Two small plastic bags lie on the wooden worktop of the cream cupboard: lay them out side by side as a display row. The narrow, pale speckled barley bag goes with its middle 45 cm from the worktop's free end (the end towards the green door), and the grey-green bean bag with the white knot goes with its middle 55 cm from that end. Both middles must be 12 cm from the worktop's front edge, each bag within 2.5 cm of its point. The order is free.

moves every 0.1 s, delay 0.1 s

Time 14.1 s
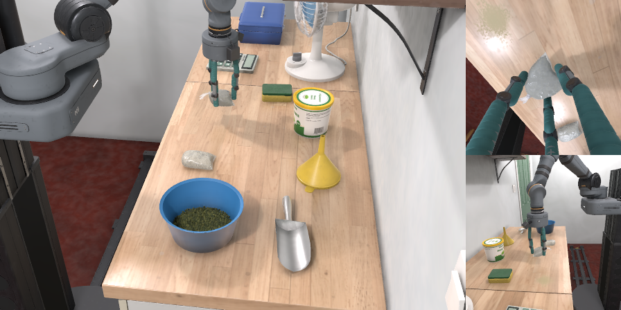C536 R487706601500600501600500509059e461582583

R485500445499509501500
R485502446499509501500
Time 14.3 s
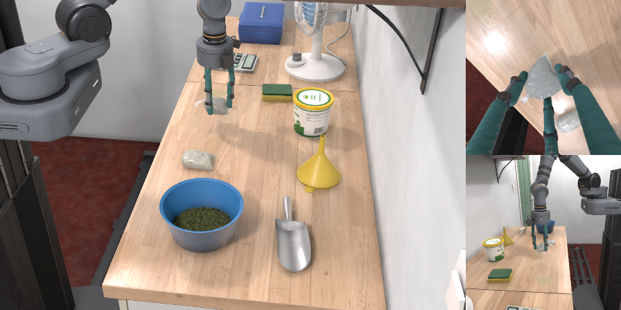C536 R484706589500600501600500502059e462579576

R487510453499509501500
R489519463499509501500
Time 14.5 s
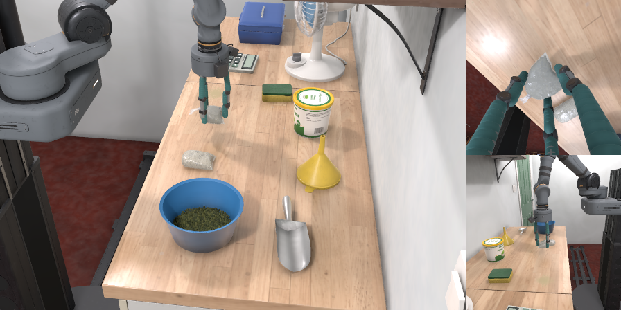C536 R482708579500600501600500496059e464578571

R493525479499507500500
R497526491499504500500
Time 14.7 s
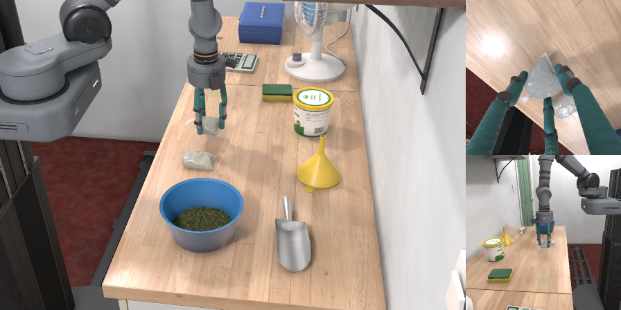C536 R480713573500600501599500490059e468581569

R499521498499502500500
R500515500
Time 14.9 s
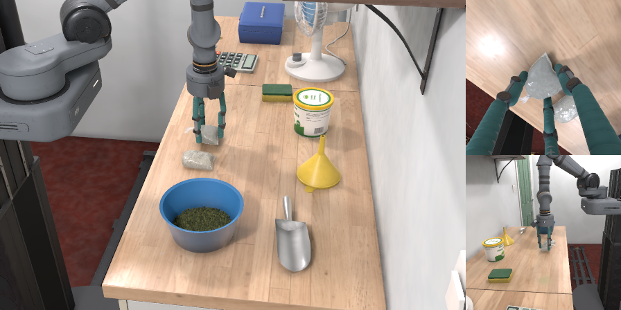C536 R480718573500600500599500488059e471586569

R499507500500500500500
hold
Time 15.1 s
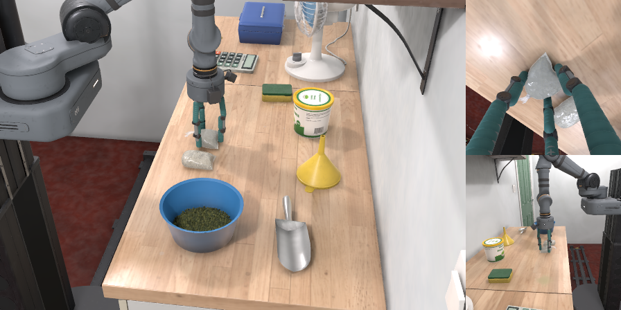C536 R480720573500600500599500488059e472587570

R500500500
hold
hold
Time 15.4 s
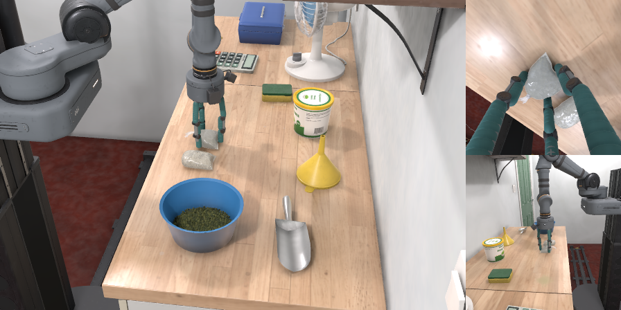C536 R480720573500600500599500488059e472587570

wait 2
R500500500500500500539
hold
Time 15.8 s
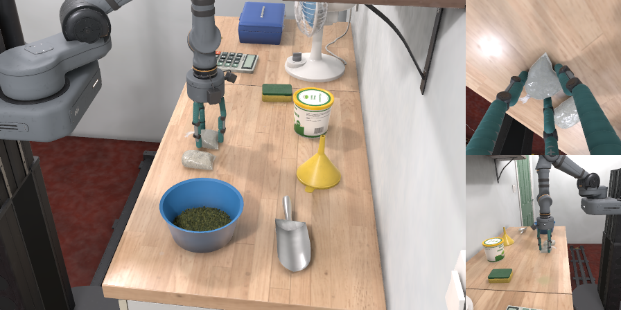C536 R480720573500600500599500488060e472587570

hold
R500501500
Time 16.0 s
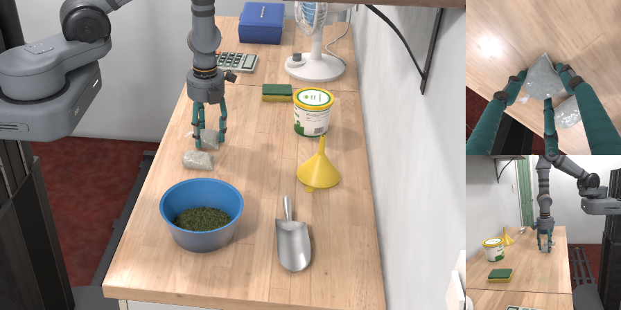C536 R480720573500600500599500488071e472587570

hold
R500500500
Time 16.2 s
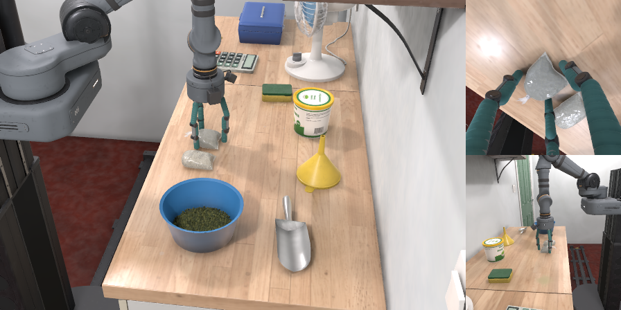C536 R480720573500600500599500488088e472588570

hold
hold
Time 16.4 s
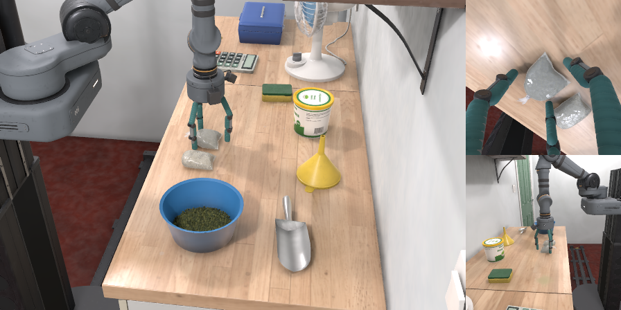C536 R480720573500600500599500488098e472587570

hold
R500495500
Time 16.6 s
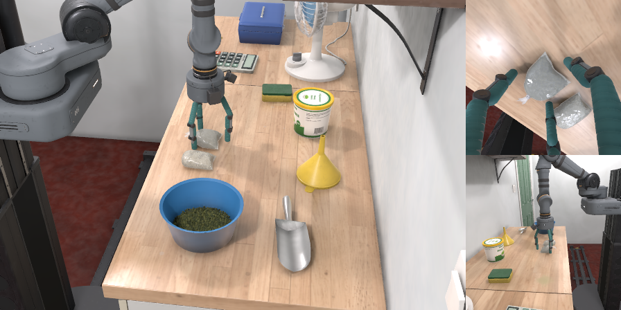C536 R480720573500600500599500488098e472587570

R500486500
R500473500e478479495
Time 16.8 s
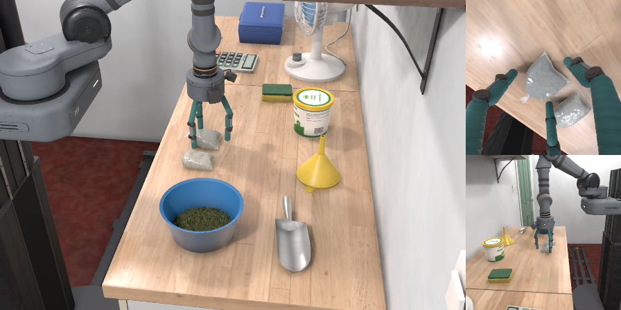C536 R480717573500600500599500488098e470585569

R500462500e470470493
R499454500
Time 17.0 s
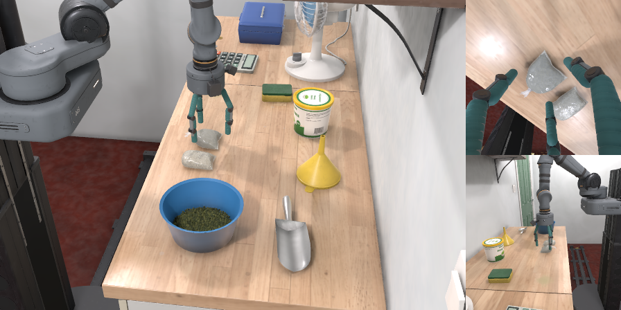C536 R480709573500600500599500488098e464579568

R500451499
R501455499
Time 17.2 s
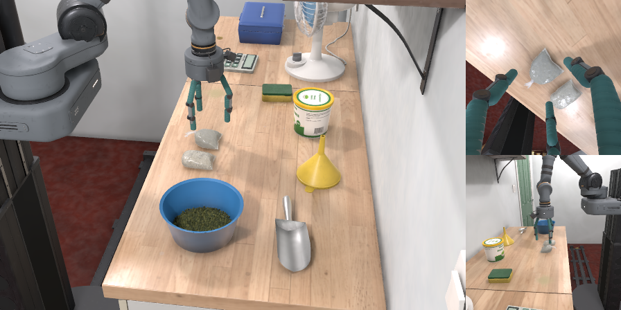C536 R480699573501600500599500488098e457571565

R500463499
R500477500
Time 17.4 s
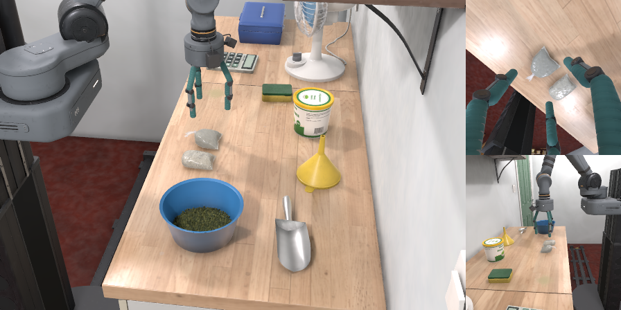C536 R480690573500600500599500488098e451566563

R500491500
R501499500
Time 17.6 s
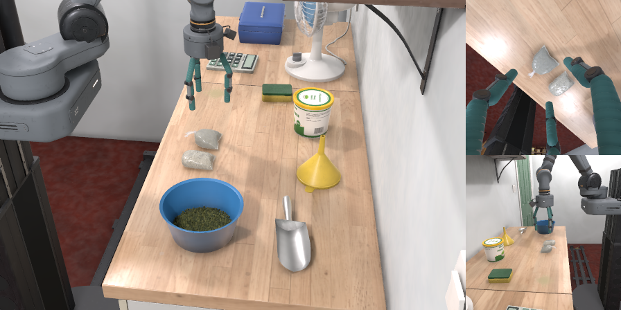C536 R480688573500600500599500488098e449564563

hold
hold
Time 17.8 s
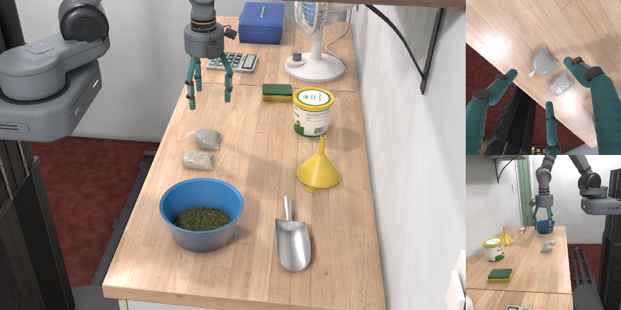C536 R480688573500600500599500488098e449565563

hold
hold
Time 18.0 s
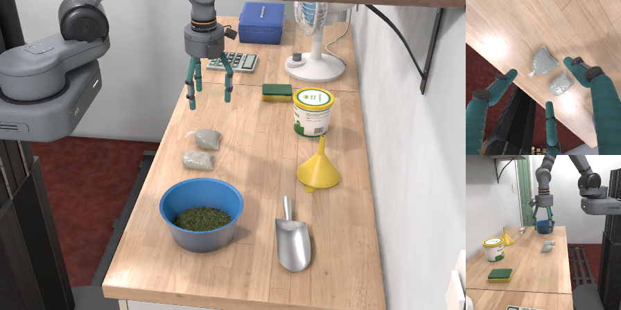C536 R480688573500600500599500488098e449565563

R500500500
hold
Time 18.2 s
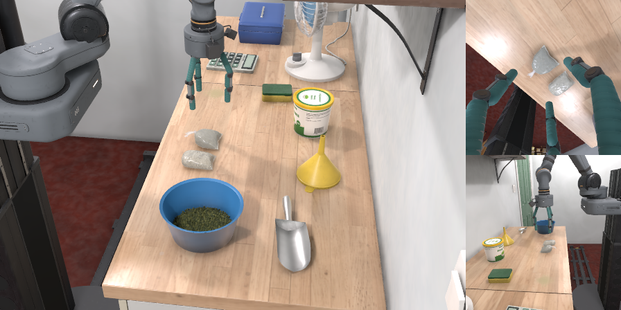C536 R480688573500600500599500488098e449565563

hold
hold
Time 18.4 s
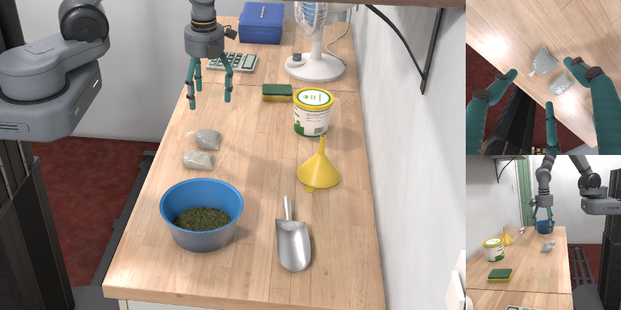C536 R480688573500600500599500488098e449565563

hold
hold
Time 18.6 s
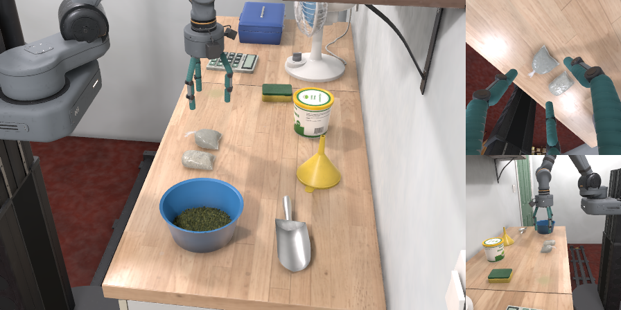C536 R480688573500600500599500488098e449565563

hold
hold
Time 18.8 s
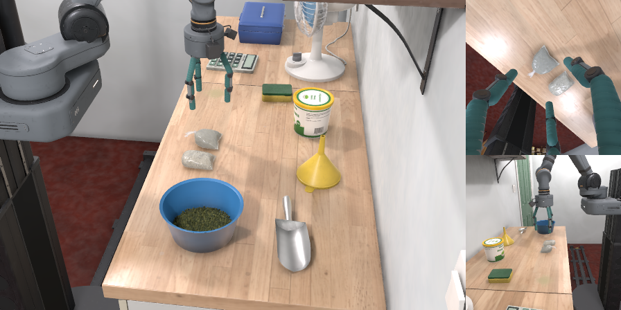C536 R480688573500600500599500488098e449565563

done
